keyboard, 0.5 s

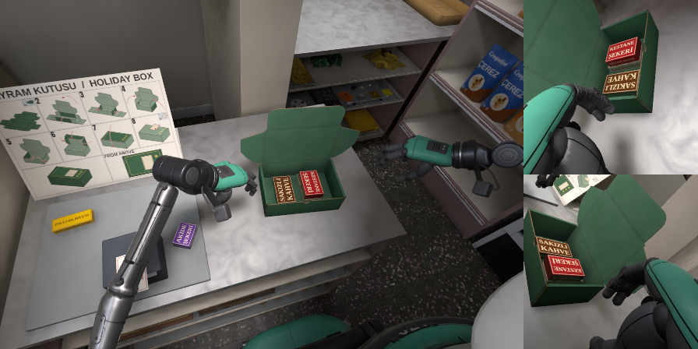R 365 532 405, -25 96 15, -82 -29 50, 46, tips 15 17 124, 24 77 126, 6 77 125, -10 40 66, -21 39 60. L -34 567 326, 2 100 0, -75 1 -67, 78, tips 14 0 124, 24 -93 125, 6 -93 125, -10 -40 66, -21 -39 60. Base. Camera 696, 4 81 58, 100 -5 0

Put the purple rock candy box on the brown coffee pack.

L> a103 f16 s39 q29 x1
